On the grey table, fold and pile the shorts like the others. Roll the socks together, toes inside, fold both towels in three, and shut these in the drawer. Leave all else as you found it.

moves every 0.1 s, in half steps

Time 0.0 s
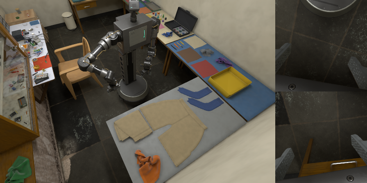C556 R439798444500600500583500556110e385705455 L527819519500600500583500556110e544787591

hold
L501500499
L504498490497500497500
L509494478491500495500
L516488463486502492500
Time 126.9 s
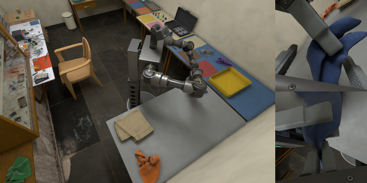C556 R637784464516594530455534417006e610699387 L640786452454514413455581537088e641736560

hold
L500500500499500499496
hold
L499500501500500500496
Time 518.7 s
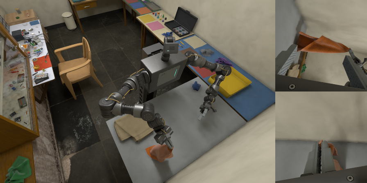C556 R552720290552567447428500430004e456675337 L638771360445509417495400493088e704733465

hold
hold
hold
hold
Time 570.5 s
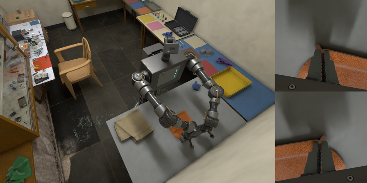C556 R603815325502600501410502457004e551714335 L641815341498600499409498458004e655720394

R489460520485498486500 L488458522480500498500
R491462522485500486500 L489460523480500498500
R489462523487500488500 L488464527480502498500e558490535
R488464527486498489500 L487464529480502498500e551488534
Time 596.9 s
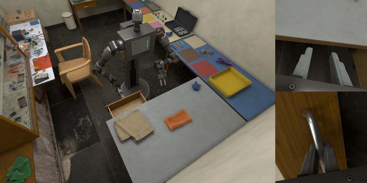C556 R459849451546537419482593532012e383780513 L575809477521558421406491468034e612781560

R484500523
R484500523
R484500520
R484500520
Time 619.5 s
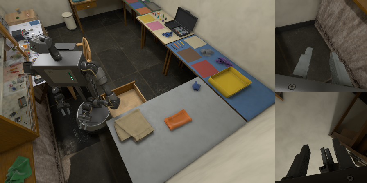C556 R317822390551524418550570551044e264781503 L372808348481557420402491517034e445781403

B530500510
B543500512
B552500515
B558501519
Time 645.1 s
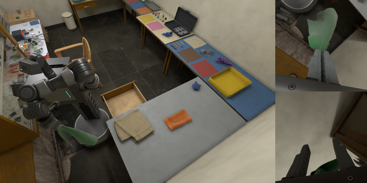C556 R330822341561524424543570557044e265781447 L385693313500600499585500447004e428625361

R499500499 L497500497 B497500506
B490500496
L497500497 B476500488
B462500481
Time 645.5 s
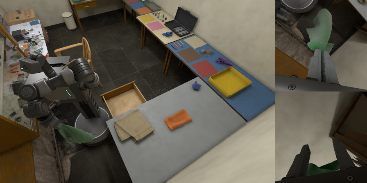C556 R328822347559525423544570557044e264781452 L382694317500600501584500445004e427625366

B451501476
R497496509 B444501473
B441501472
B443501473
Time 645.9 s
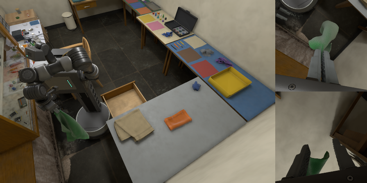C556 R320822374553524419549570552044e264781481 L371693341500600499579499439004e421625383

B449501475
B458501480
L500500497500502500500 B471501487
R501502496 L501502493 B486500494
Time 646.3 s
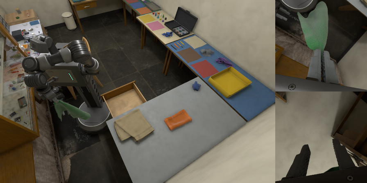C556 R316821392548524416552570549044e267781505 L365692357500600499575499434004e416625397

B496500497
B497500491
B493500480
B488501469
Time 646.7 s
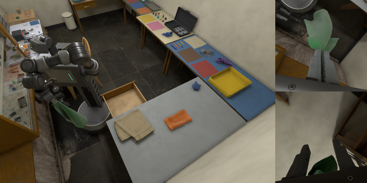C556 R313822394545524414553570548044e268781509 L361693355500600500573500431004e414625397

L495494511 B484501460
R499498504 B480501453
B478501445
R500500500 B476502439
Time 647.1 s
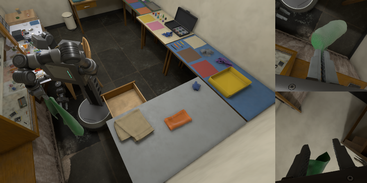C556 R303822408531524408560570539044e276781527 L345693363500600499561500421004e405625395

R499500501 B473502432
L499500504500502500500 B471502429
B470502426
B468502422
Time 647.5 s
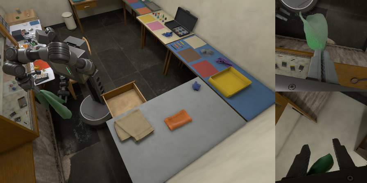C556 R294822428513524404567570526044e293781552 L326693376500600500544500410004e390625395

B468503421
B469503420
B469503423
B470502427
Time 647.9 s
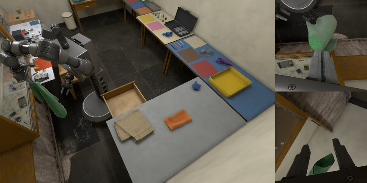C556 R289822457486524404571570507044e318781575 L305693398500600500518500402004e373625399

B471502430
B472502432
B475502436
B478502444
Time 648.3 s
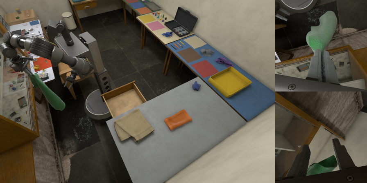C556 R290822479467524409571570493044e343781589 L295693418500600500498500400004e361625405

B481502452
L500500497 B484501461
R500500497 B487501469
B491501477
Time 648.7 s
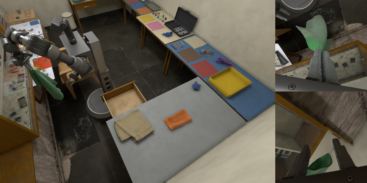C556 R293822490458524413570570485044e360781595 L291693429500600500488500401003e354625411

L500500497 B495501487
R500500497
hold
hold
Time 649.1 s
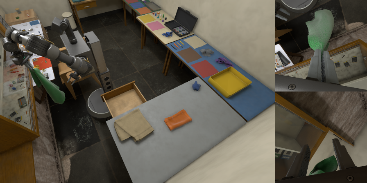C556 R293822492456524414570570484044e363781596 L290693431500600500486500401003e353625411

L503500500500500500500
hold
L501498501
hold
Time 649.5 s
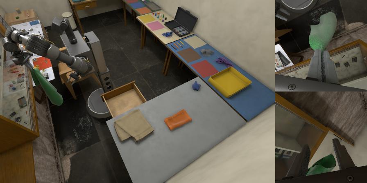C556 R293822492456524414570570484044e363781596 L290693431500600500486500401003e353625411

hold
hold
hold
B500500500
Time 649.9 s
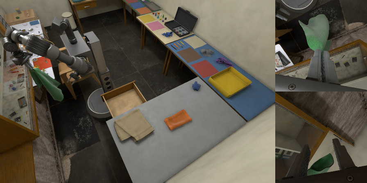C556 R293822492456524414570570484044e363781596 L290693431500600500486500401003e353625411

hold
hold
hold
hold
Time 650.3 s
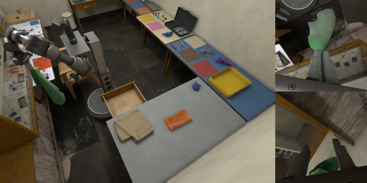C556 R293822492456524414570570484044e363781596 L290693431500600500486500401003e353625411

hold
hold
hold
hold
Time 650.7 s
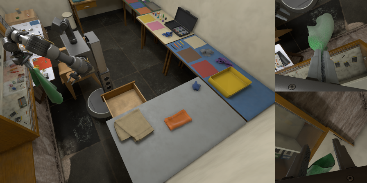C556 R293822492456524414570570484044e363781596 L290693431500600500486500401003e353625411

hold
hold
hold
hold
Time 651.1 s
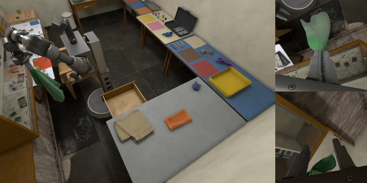C556 R293822492456524414570570484044e363781596 L290693431500600500486500401003e353625411

hold
hold
hold
hold
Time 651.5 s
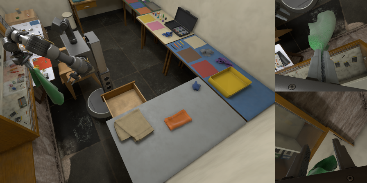C556 R293822492456524414570570484044e363781596 L290693431500600500486500401003e353625411

hold
hold
hold
hold
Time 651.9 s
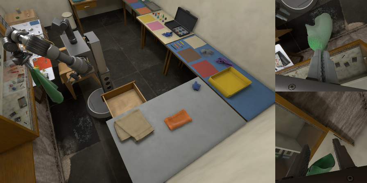C556 R293822492456524414570570484044e363781596 L290693431500600500486500401003e353625411

hold
hold
hold
hold
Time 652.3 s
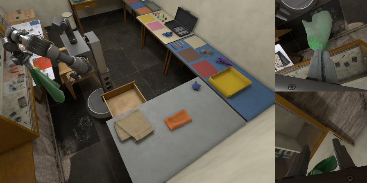C556 R293822492456524414570570484044e363781596 L290693431500600500486500401003e353625411

hold
hold
hold
hold
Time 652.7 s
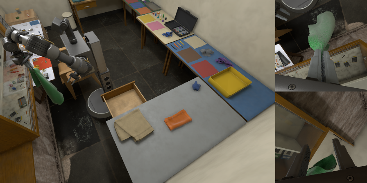C556 R293822492456524414570570484044e363781596 L290693431500600500486500401003e353625411

hold
hold
hold
hold
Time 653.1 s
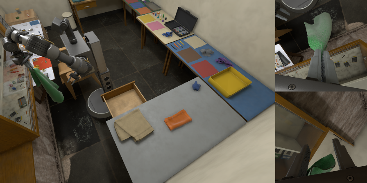C556 R293822492456524414570570484044e363781596 L290693431500600500486500401003e353625411

hold
hold
hold
hold
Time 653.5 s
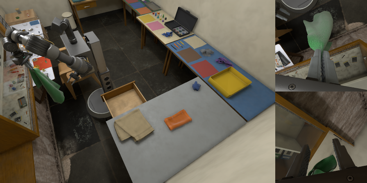C556 R293822492456524414570570484044e363781596 L290693431500600500486500401003e353625411

hold
hold
hold
hold
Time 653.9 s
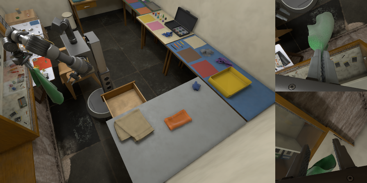C556 R293822492456524414570570484044e363781596 L290693431500600500486500401003e353625411

hold
B499500500
B496500500
B491500500
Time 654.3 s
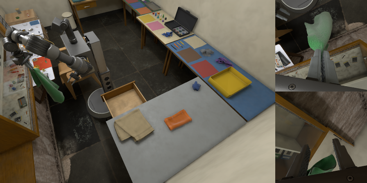C556 R294822493456524414570570484044e364781596 L290693431500600500486500401003e353625412

B485500501
B479500502
B473500503
B469500503
